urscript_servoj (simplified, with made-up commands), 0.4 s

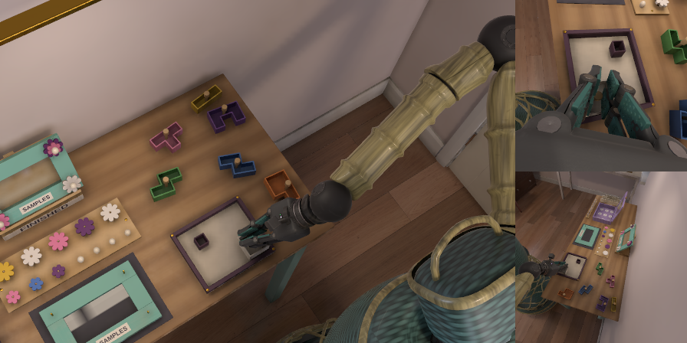R joints 111 23 71 141 59 40 58, 422 178 73, 14 64 -76, 98 -22 0, 12. Torso joints 507. Camera 19 475 1532, 34 -23 -91, -37 -92 10
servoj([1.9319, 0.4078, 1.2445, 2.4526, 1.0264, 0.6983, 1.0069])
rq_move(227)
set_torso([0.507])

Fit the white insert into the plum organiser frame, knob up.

servoj([1.9095, 0.4058, 1.2346, 2.4534, 0.9916, 0.7055, 1.0169])
rq_move(255)
